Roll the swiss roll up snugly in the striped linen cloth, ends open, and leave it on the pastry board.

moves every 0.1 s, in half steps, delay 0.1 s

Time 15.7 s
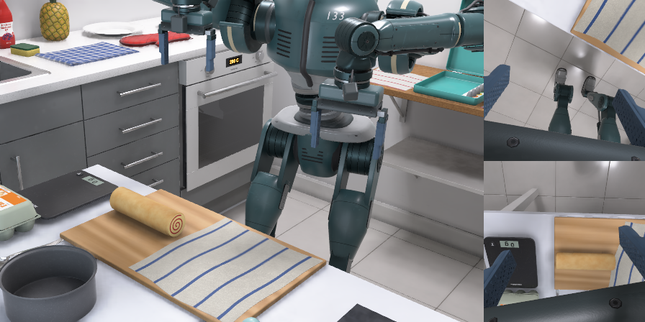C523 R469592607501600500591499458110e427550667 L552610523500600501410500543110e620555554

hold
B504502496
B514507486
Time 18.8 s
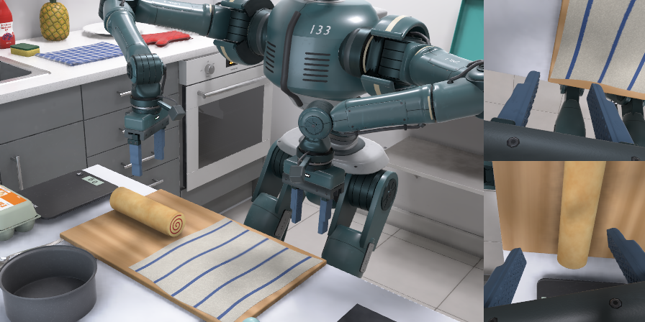C523 R450641558500600501451500413087e427563625 L539650517501600500425500566050e607571495

R500552469497542499500 L534542534501500502500
R501518488
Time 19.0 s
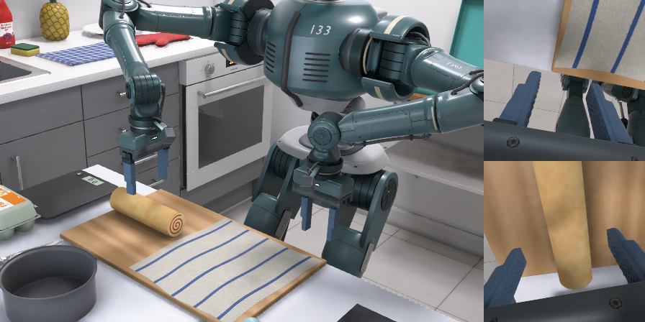C523 R450647555500600500438500422087e428565622 L543655521501600500425500566050e608573495

L501500502
R500498500500500500500
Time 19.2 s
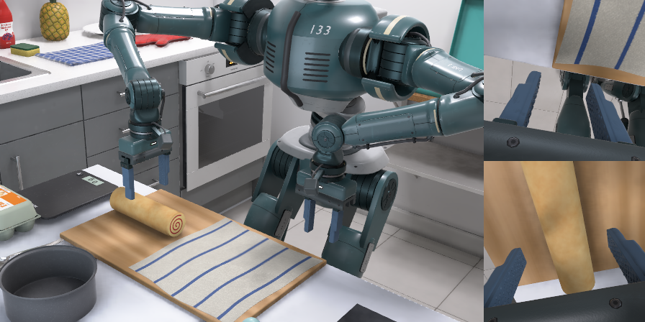C523 R450648554500600500436500424087e428567620 L544655521500600500425500566050e609574495

hold
R500504500500500500496
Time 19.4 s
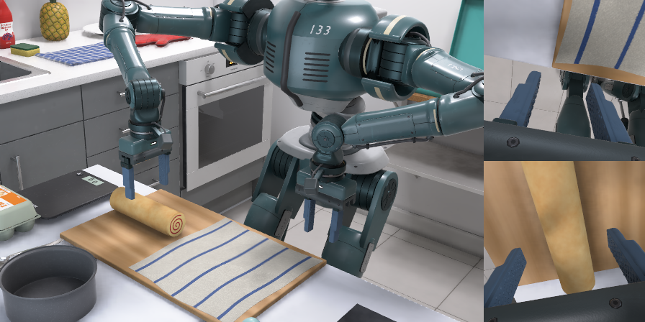C523 R450648554500600500435500424087e428567620 L544655521500600500425500566050e609574495

R501532502e503506492
R501560502500500500496e504524482
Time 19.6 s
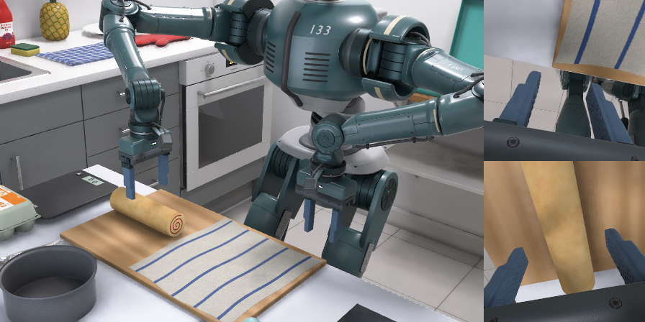C523 R450650554500600500435500424083e428567619 L544655521500600500425500566050e609574495

R499574503
R499574503500500500488
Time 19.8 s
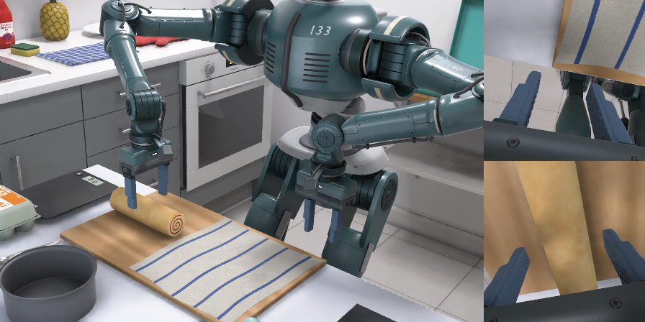C523 R450656554500600500435500424079e429569618 L544655521500600500425500566050e609574495

R501562502
R503544501
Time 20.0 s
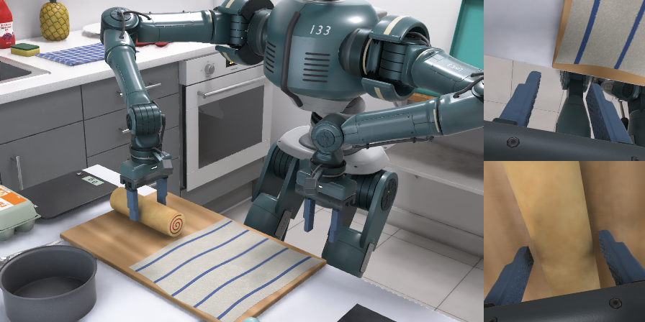C523 R450664555500600500435500424067e429573617 L544655521500600500425500566050e609574495

R500522500
hold
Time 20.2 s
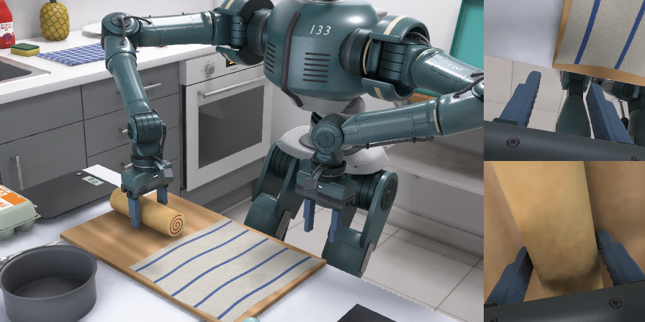C523 R450668555500600500435500424067e429577616 L544655521500600500425500566050e609574495

hold
R500500500500500500480
hold
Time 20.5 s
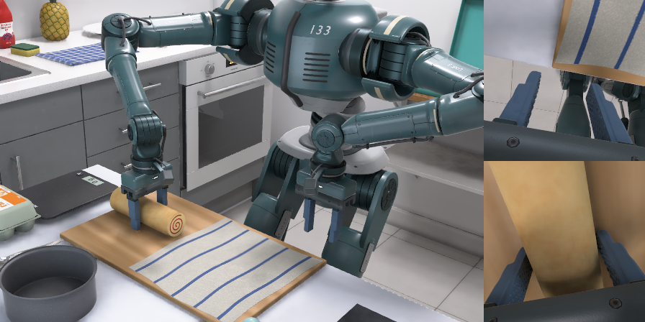C523 R450668555500600500435500424067e429577616 L544655521500600500425500566050e609574495

hold
hold
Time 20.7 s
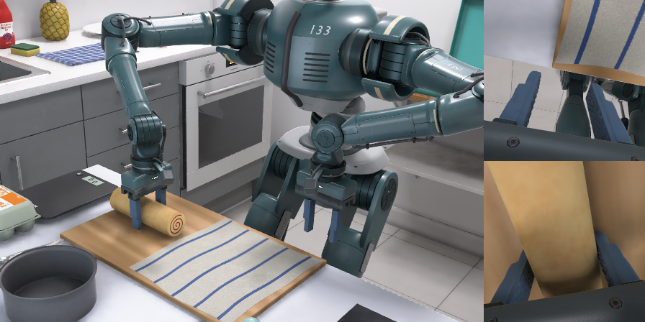C523 R450668555500600500435500424056e429577616 L544655521500600500425500566050e609574495

hold
hold
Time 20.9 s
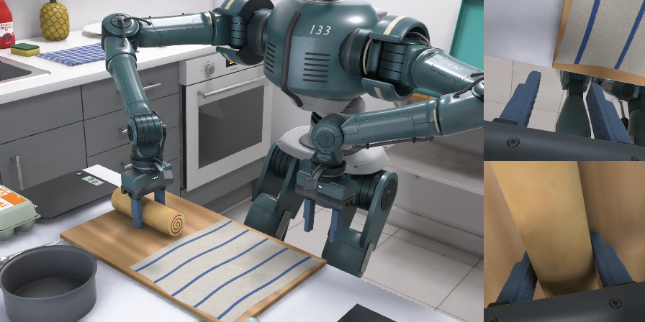C523 R450668555500600500435500424051e429577616 L544655521500600500425500566050e609574495

hold
hold
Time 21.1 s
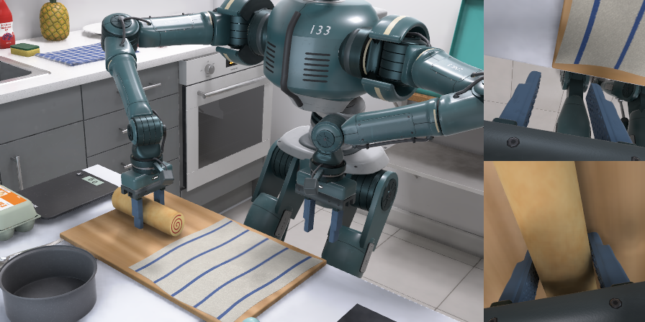C523 R450668555500600500435500424049e429577616 L544655521500600500425500566050e609574495

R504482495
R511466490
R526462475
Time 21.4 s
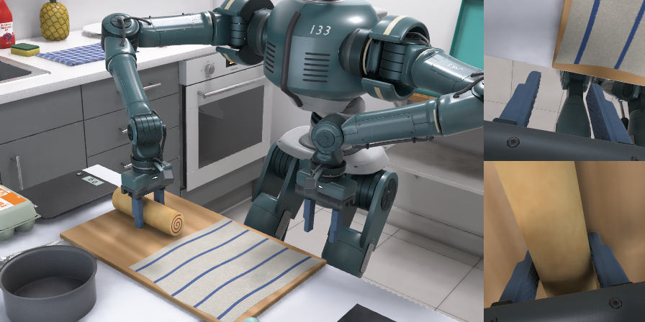C523 R451666554500600500435500424048e429575616 L544655521500600500425500566050e609574495

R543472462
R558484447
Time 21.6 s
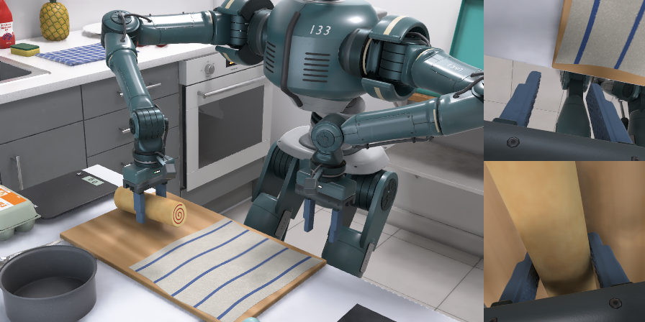C523 R453663553500600500435500424049e430574614 L544655521500600500425500566050e609574495

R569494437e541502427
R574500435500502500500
